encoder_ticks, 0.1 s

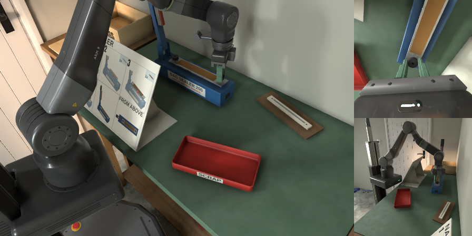R joints -13 50 71 0 60 -119, 642 68 108, 0 0 -100, 74 68 0, 26. Torso joints 482. Base. Camera 144 -604 736, 29 64 -71, 87 -48 -7
1900,2615,2852,2048,2726,689,26,482,0,0,2048

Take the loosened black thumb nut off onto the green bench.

1891,2611,2826,2048,2756,715,20,482,0,0,2048
